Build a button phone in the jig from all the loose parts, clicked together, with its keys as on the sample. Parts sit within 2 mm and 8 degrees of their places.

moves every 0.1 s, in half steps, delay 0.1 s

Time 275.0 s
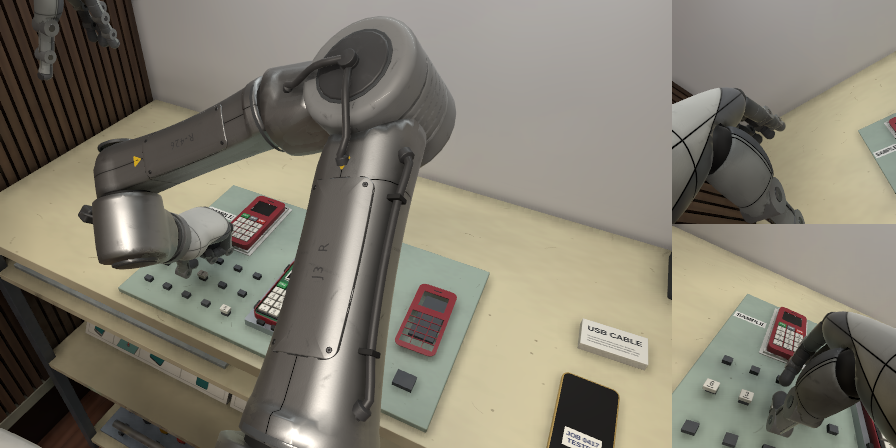C540 R449643400487597519553491584000t518539622i519563624m507547580r490544571e510551351 L414577431500600500472500404104t509510633i525388635m507387635r489387631e336580391

R476520505
R487524501
R497518497
R501508496
hold
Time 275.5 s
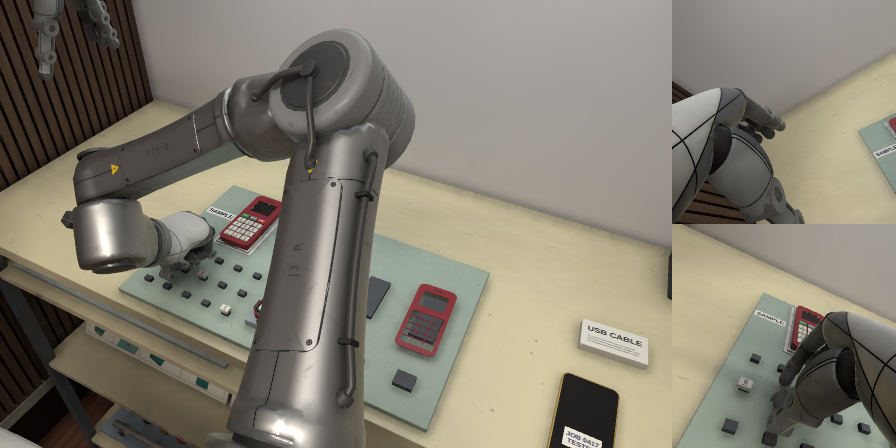C540 R443648402487597520553490584000t518539622i519563624m507547580r490544571e504555355 L414577431500600500472500404104t509510633i525388635m507387635r489387631e336580391

hold
hold
R503498497
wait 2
Rt500502500i500498500
Rt501505500i501495500
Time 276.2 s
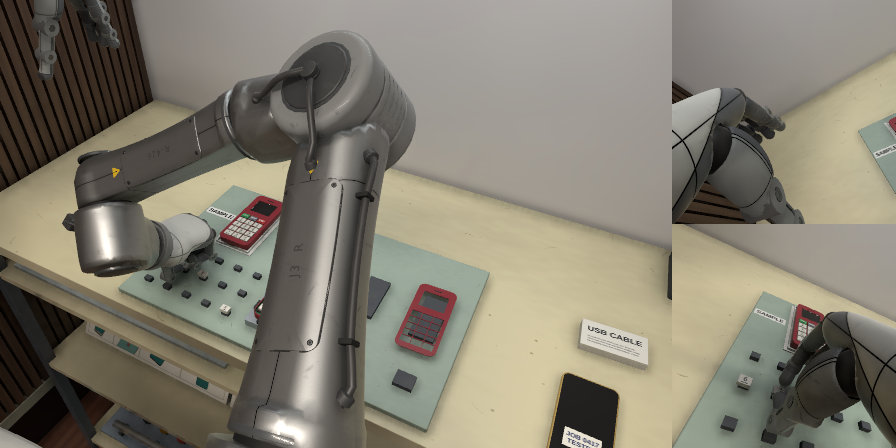C540 R444648402487597520553490584000t518539622i519563624m507547580r490544571e504556355 L414577431500600500472500404104t509510633i525388635m507387635r489387631e336580391

Ri501495500
Rt501505500i501494500
Rt500503499i500497498
Rt500503498i500496497m500500497r500500498
Rr500500497
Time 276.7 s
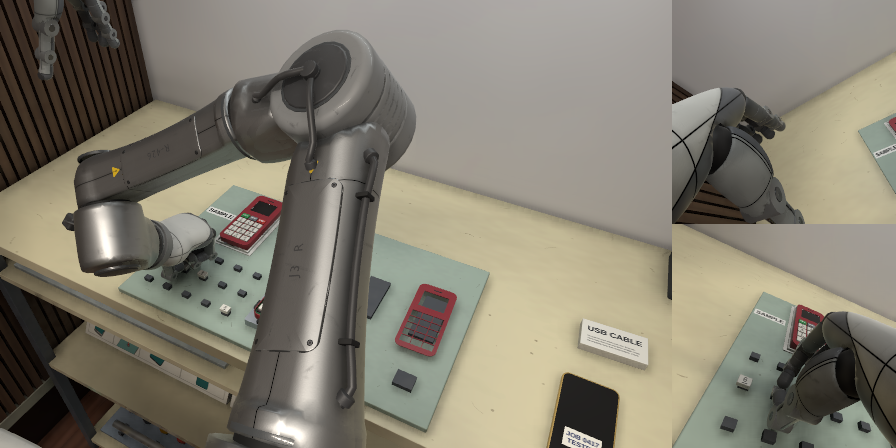C540 R444648402487597520553490584000t518541623i519561625m507547580r490544571e504555355 L414577431500600500472500404104t509510633i525388635m507387635r489387631e336580391

Rm500500496r500500497
Ri501497498r500500497
hold
Rm500500498r500501498
hold
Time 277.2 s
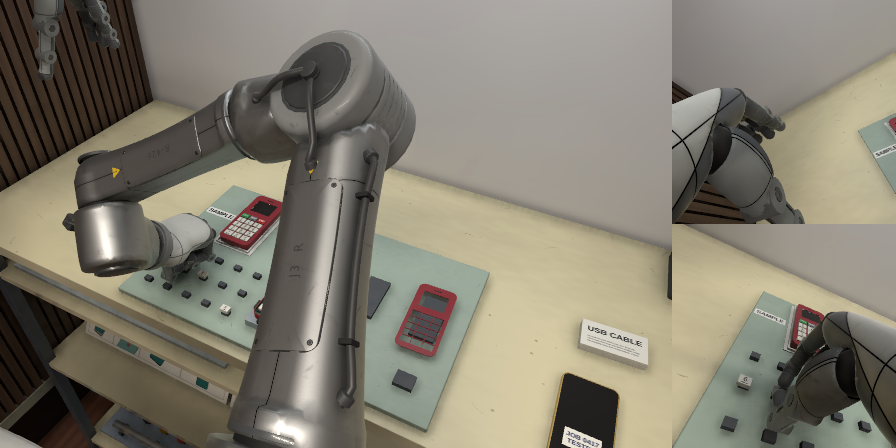C540 R444648402487597520553490584000t518541623i519561624m507547576r490544566e504556355 L414577431500600500472500404104t509510633i525388635m507387635r489387631e336580391

hold
R500490498
R502480498
R512472494
R519470488
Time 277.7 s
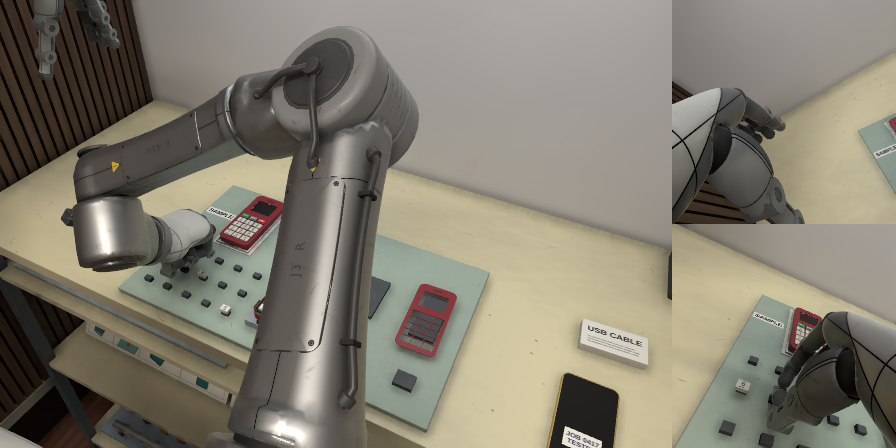C540 R444646402487597520553490584000t518541623i519561624m507547574r490545566e505554354 L414577431500600500472500404104t509510633i525388635m507387635r489387631e336580391

R528480486
R537492484
R543496481500500502500
R547498476
R553500473498500502500
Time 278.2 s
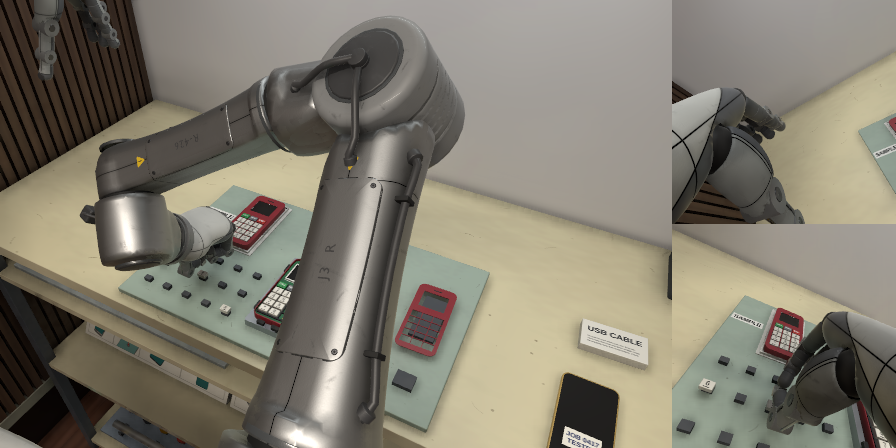C540 R453642398486597520553490584000t518541623i519561624m507547574r490545566e513551350 L414577431500600500472500404104t509510633i525388635m507387635r489387631e336580391

R556502472e550494477
R560500473
R562498473498500502500
R563498473
R566500472
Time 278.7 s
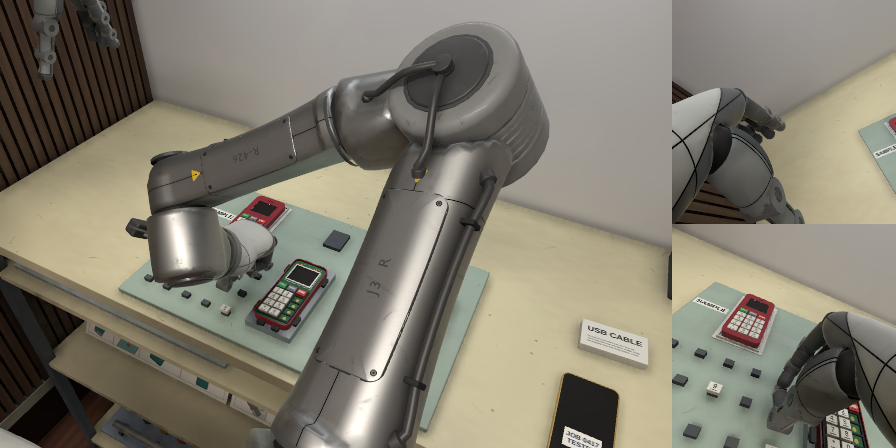C540 R469642391484597518553493584000t518541623i519561624m507547574r490545566e528549343 L414577431500600500472500404104t509510633i525388635m507387635r489387631e336580391

R562498471498500502500e556496460
R556498470
R551496473
R547494476
R541494481498500502500
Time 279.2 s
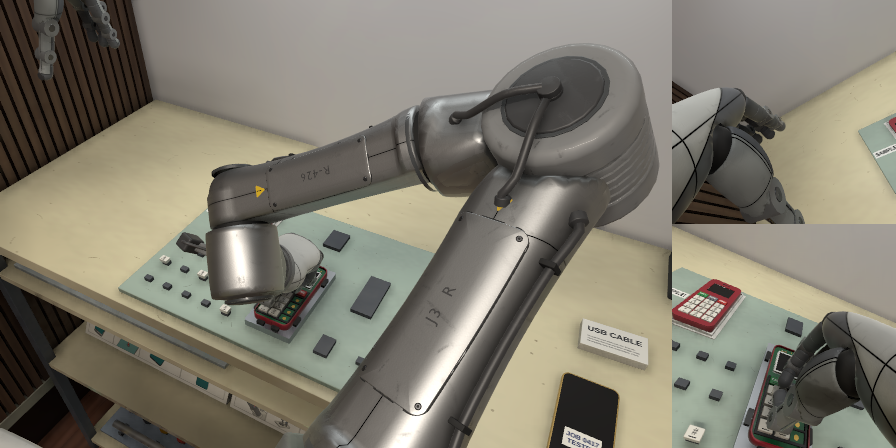C540 R485642384483597517553494585000t518541623i519561624m507547574r490545566e544548332 L414577431500600500472500404104t509510633i525388635m507387635r489387631e336580391

R535498483
R521502488
R507504495
hold
hold
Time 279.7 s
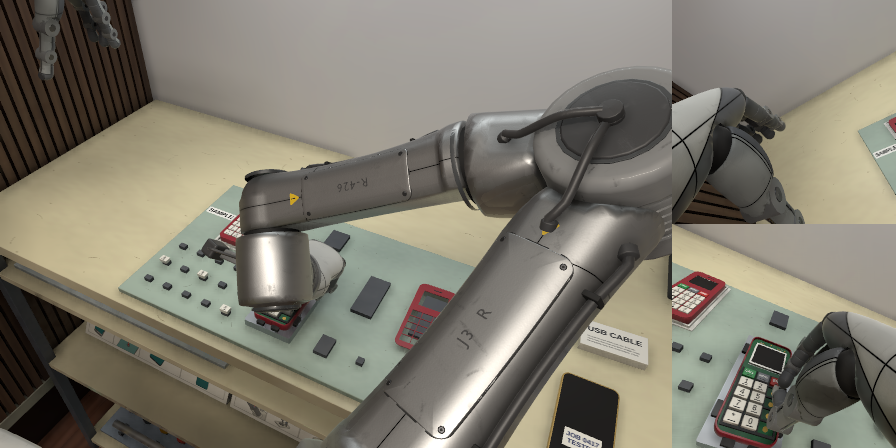C540 R491642381483597516553495585000t518541623i519561624m507547574r490545566e551549325 L414577431500600500472500404104t509510633i525388635m507387635r489387631e336580391

hold
hold
R500502500498502500500
R502506502497504497500
R500508502
R500508502500500500500
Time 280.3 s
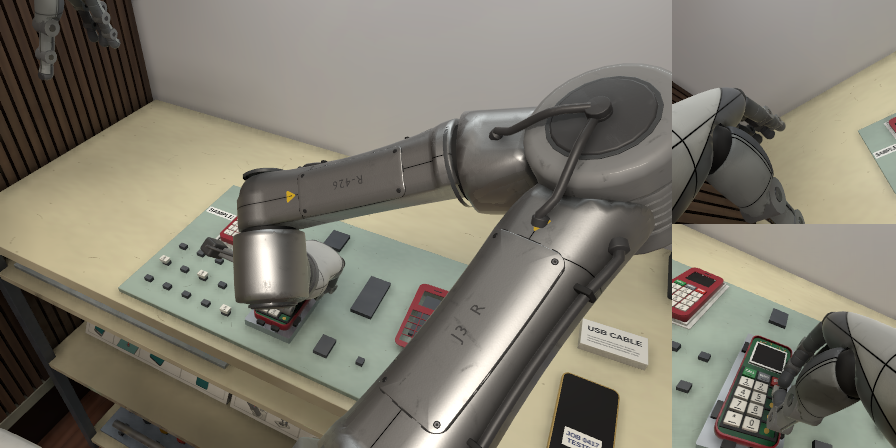C540 R491643382484598515554496584000t518541623i519561624m507547574r490545566e550549326 L414577431500600500472500404104t509510633i525388635m507387635r489387631e336580391

R500504500
R500502498
hold
R500500498
hold
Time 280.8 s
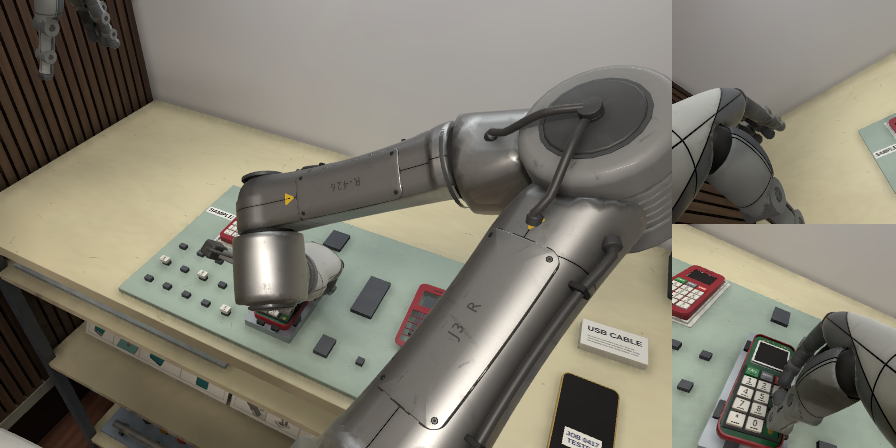C540 R491645382484598515554496584000t518541622i519561624m507547574r490545566e549550328 L414577431500600500472500404104t509510633i525388635m507387635r489387631e336580391

hold
hold
Rt501502499i500499499
R500498498t500499500i500499500
Ri500501500
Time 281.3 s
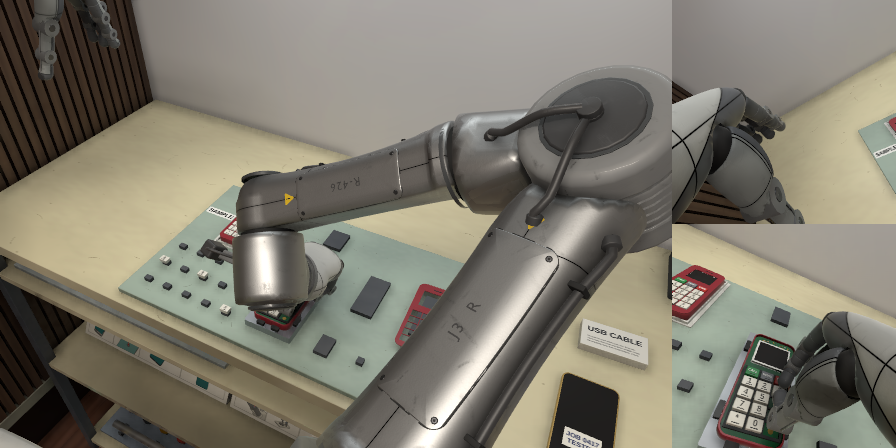C540 R491645382484598515554496584000t518541622i519561624m507547574r490545566e549550328 L414577431500600500472500404104t509510633i525388635m507387635r489387631e336580391

hold
R500496498
R500492498m500500501r500500501
R500490498m500500503r500499503
Rm500500504r500499504
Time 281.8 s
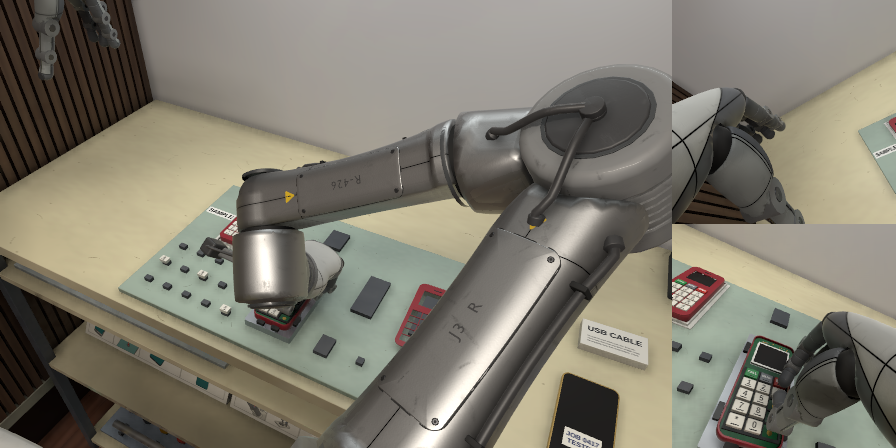C540 R491644382484598515554496584000t518540622i519562624m507547574r490545566e550550327 L414577431500600500472500404104t509510633i525388635m507387635r489387631e336580391

Rm499500504r500499504
Rm499500503
Ri499500500
R498496500
R494490501r500500501
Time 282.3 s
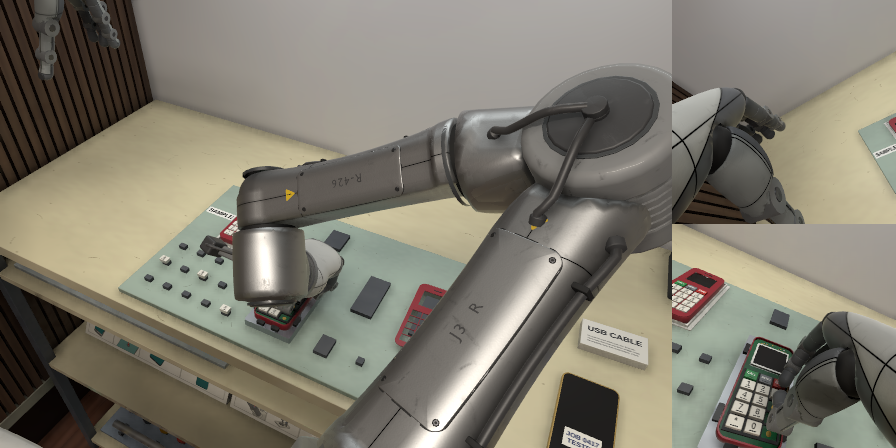C540 R491643383484598515554496584000t518540622i519562624m506546579r490543571e550550327 L414577431500600500472500404104t509510633i525388635m507387635r489387631e336580391

R485490503e483492511
R472496508
R458500515m500501501
R450502523502500498500
R443502524
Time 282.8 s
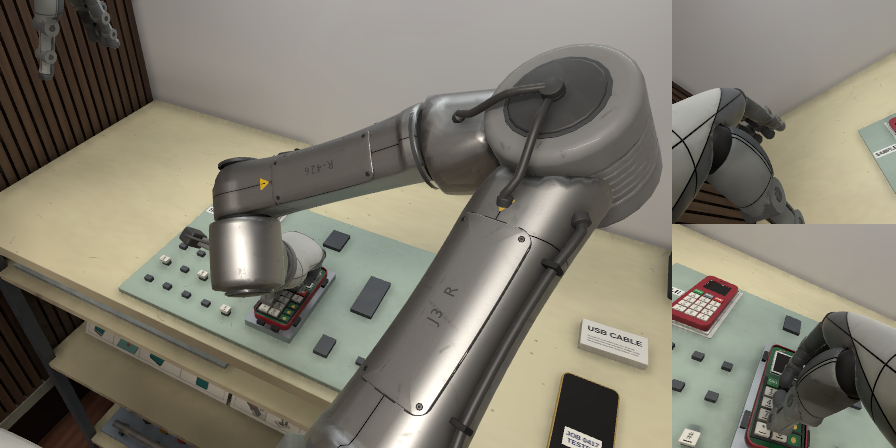C540 R483642386484598515554496584000t518540622i519562624m507547580r490543572e544548331 L414577431500600500472500404104t509510633i525388635m507387635r489387631e336580391

R435500522e438502545
R431498523504500499500t500499500
R428498529
R427500531
R434502528502498498500
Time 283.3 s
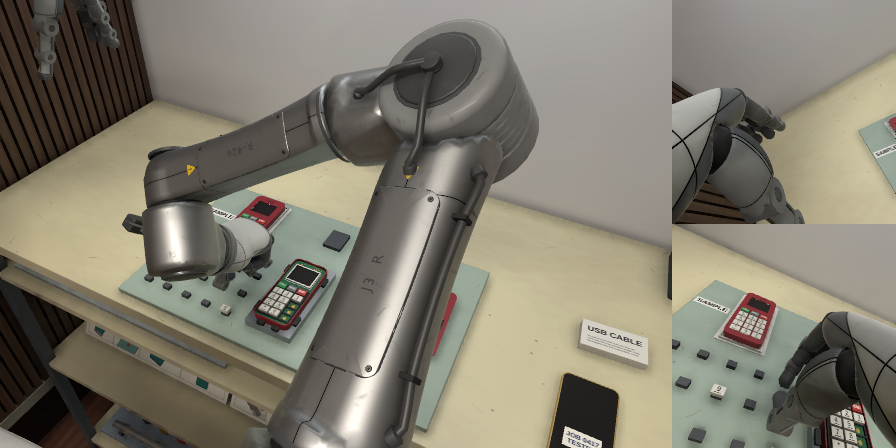C540 R464643394486597517554493584000t518539622i519562624m507547580r490543572e526549344 L414577431500600500472500404104t509510633i525388635m507387635r489387631e336580391

R435500524504498499500i500501500
R433496524e437508525
R435496524
R441498524504500501500
R448498521t500499500
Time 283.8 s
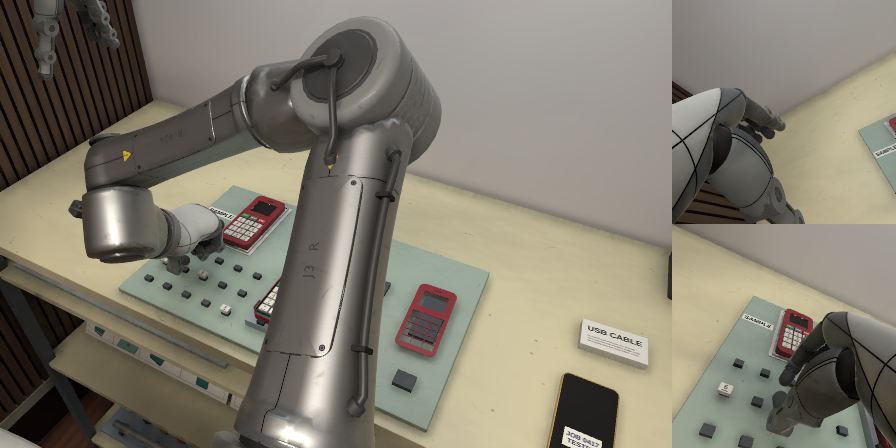C540 R446643401487597518554491584000t518539622i519563624m507547580r490543572e509552352 L414577431500600500472500404104t509510633i525388635m507387635r489387631e336580391

R455498518502498498500
R466506515
R479520510
R493524505502500502500
R498520500
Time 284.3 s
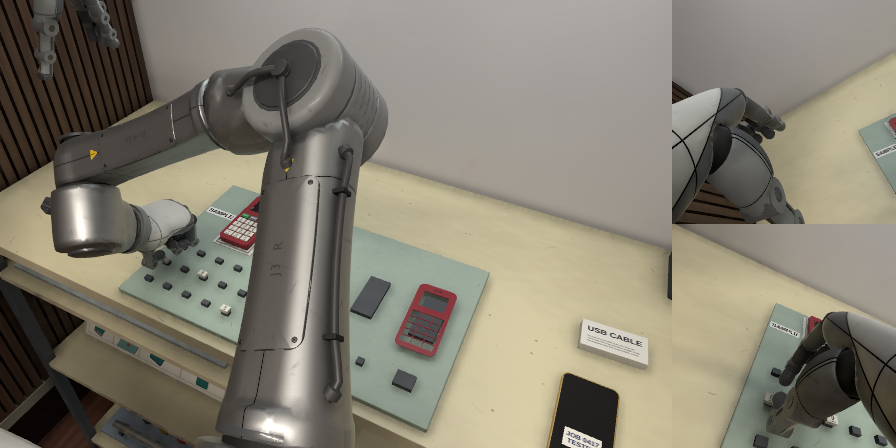C540 R436646406487597519553490584001t518538622i519563624m507547580r490543572e498555356 L414577431500600500472500404104t509510633i525388635m507387635r489387631e336580391

R500510498
hold
hold
hold
hold
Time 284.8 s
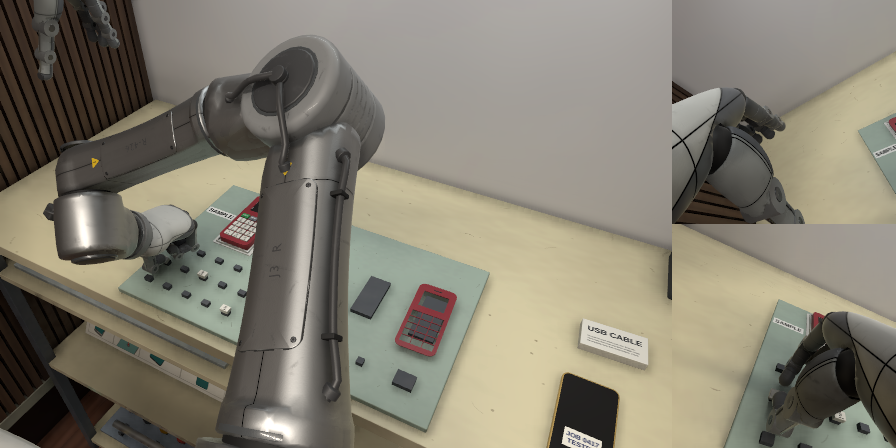C540 R436648406487597520553490584001t518539622i519563624m507547580r490543572e497557357 L414577431500600500472500404104t509510633i525388635m507387635r489387631e336580391

R500498498
R499496496
hold
R499498496500502500500
R497498495500504500500
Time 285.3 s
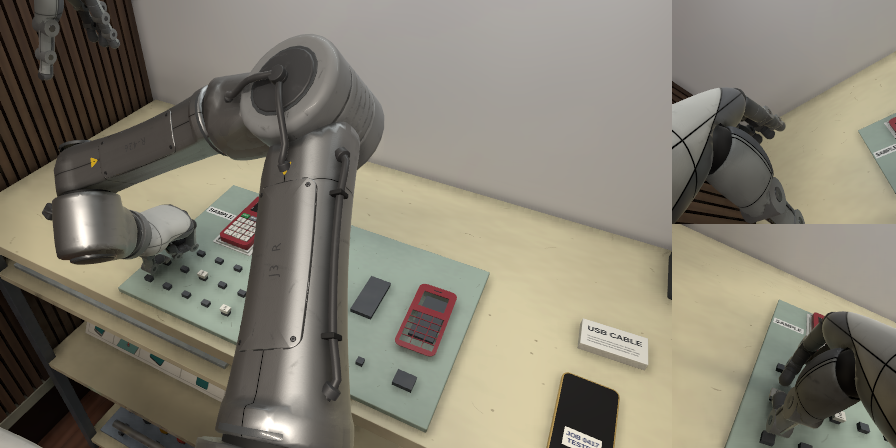C540 R436648406487597520553490584001t518538622i519563624m507547580r490543572e497557357 L414577431500600500472500404104t509510633i525388635m507387635r489387631e336580391

R495498495500504500500
R495498495500504500500
hold
hold
R502498498
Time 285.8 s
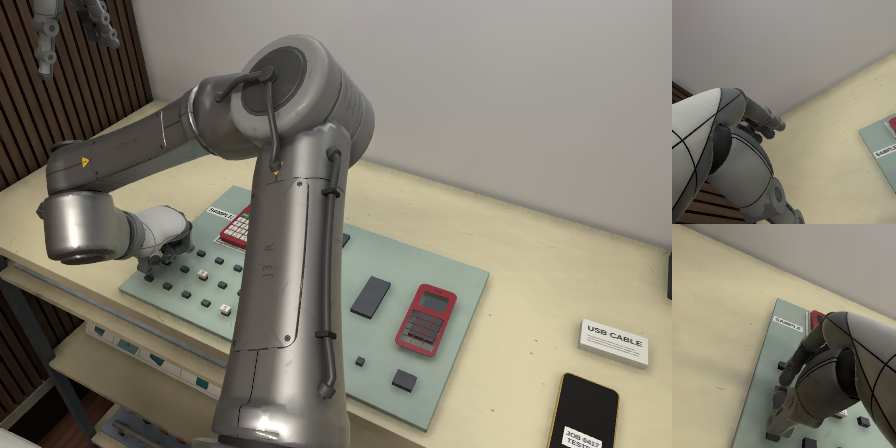C540 R434648405487597520556490582001t518538622i519563624m507547580r490543572e495557357 L414577431500600500472500404104t509510633i525388635m507387635r489387631e336580391

hold
hold
hold
R502498498
hold
R502500498
R500502498
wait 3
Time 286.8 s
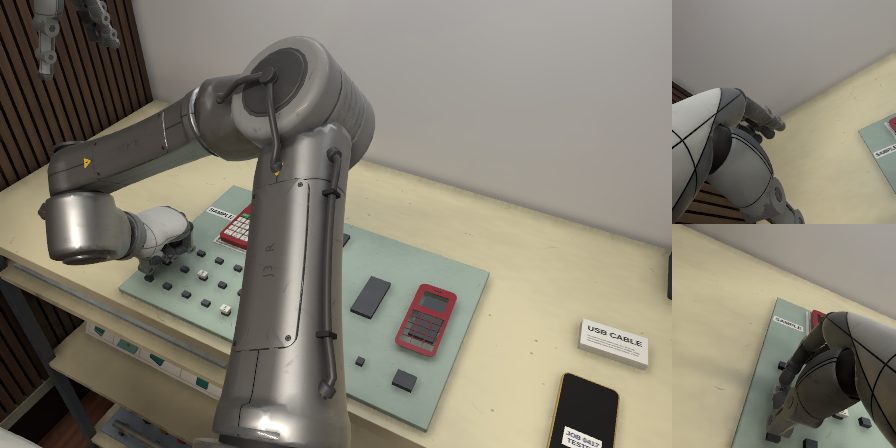C540 R434648406487597520556490582001t518538622i519563624m507547580r490543572e495558357 L414577431500600500472500404104t509510633i525388635m507387635r489387631e336580391

R502498498
hold
R502498498
Rt500502500i500498500
Rt501505500i501495500
Ri501494500
Rt501505500i501494500
Rt500502499i500497498
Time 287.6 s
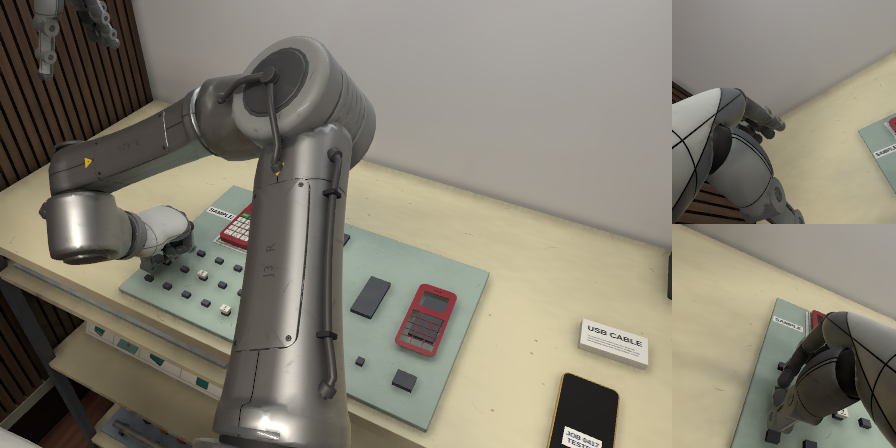C540 R435648406487597520556490582000t518541623i520561625m507547580r490543572e495558357 L414577431500600500472500404104t509510633i525388635m507387635r489387631e336580391

Rt500503498i500496497m500500497r500500497
hold
Rm500500496r500500497
Rm500500497r500501497
hold
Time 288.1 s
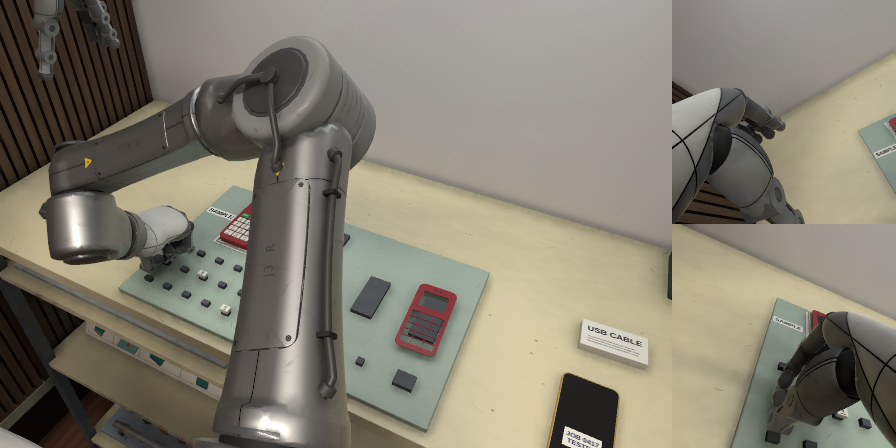C540 R435648406487597520556490582000t518540623i519560624m507548577r490543568e495558357 L414577431500600500472500404104t509510633i525388635m507387635r489387631e336580391

hold
R503492497
R505482497
R510474494
R517472489
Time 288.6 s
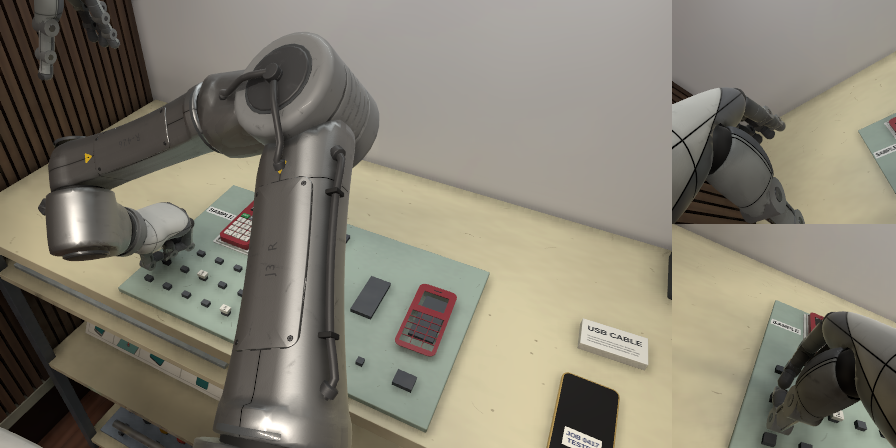C540 R435646406487597520556490582000t518540623i519560624m507547575r490544566e496557357 L414577431500600500472500404104t509510633i525388635m507387635r489387631e336580391

R526480485
R535490481
R542496479
R547496476500498502500
R553496473
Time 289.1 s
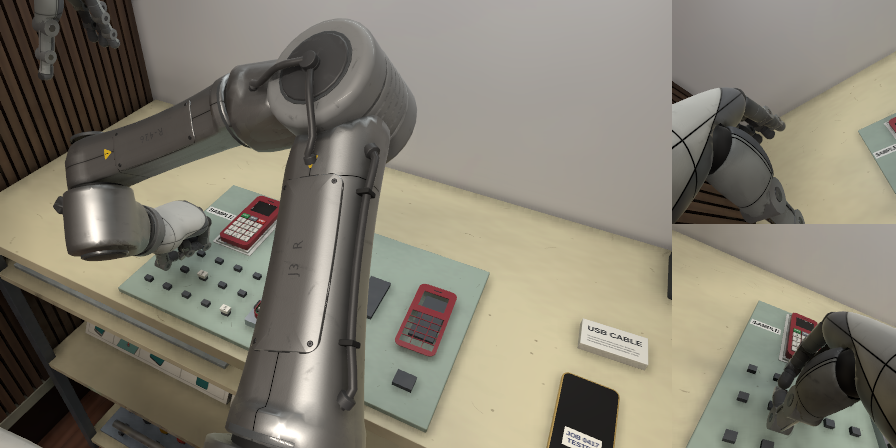C540 R444642401487597520556490583000t518540623i519560624m507547575r490544566e504553353 L414577431500600500472500404104t509510633i525388635m507387635r489387631e336580391

R560496471e552488479
R562496469498500500500
R564496470498498502500
R567498468
R568500464498500502500
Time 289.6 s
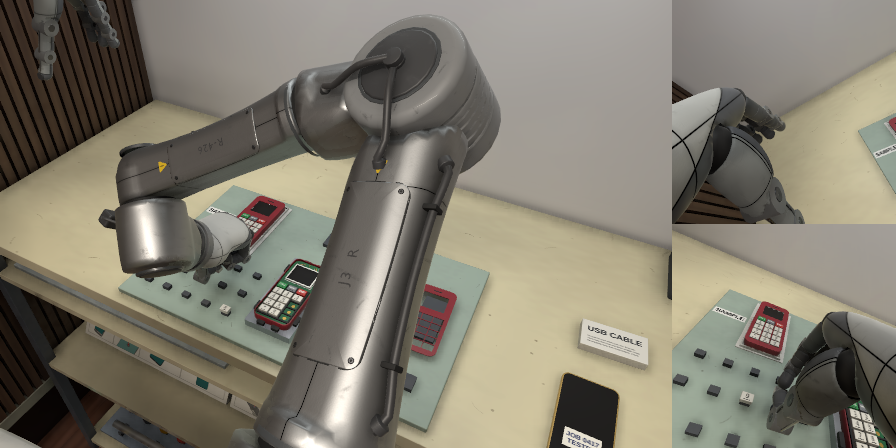C540 R461642394485597519554492583000t518540623i519560624m507547575r490544566e520549347 L414577431500600500472500404104t509510633i525388635m507387635r489387631e336580391

R564498463e557492466
R560498462498498500500
R557500466498498500500
R558502470498500502500
R556502472498500502500
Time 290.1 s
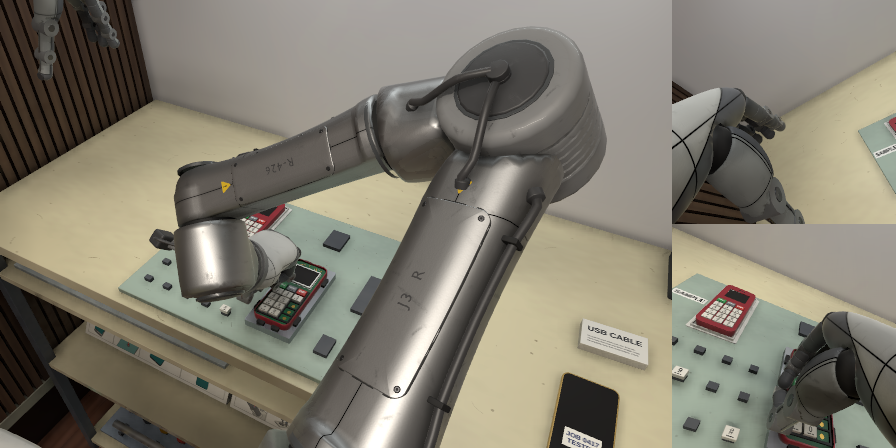C540 R477642385484597518553493584000t518540623i519560624m507547575r490544566e536548337 L414577431500600500472500404104t509510633i525388635m507387635r489387631e336580391

R551500473
R543496475e538498461
R534496479498500500500
R519500488
R507504495
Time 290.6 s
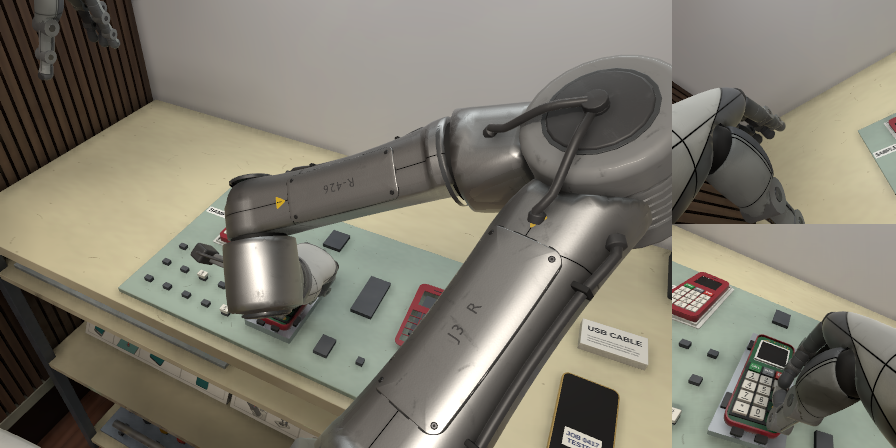C540 R489642379483597517553495584000t518540623i519560624m507547575r490544566e549548326 L414577430500600500472500404104t509510633i525388635m507387635r489387631e336580391

hold
hold
hold
R498500498500502500500
R498504500498504500500
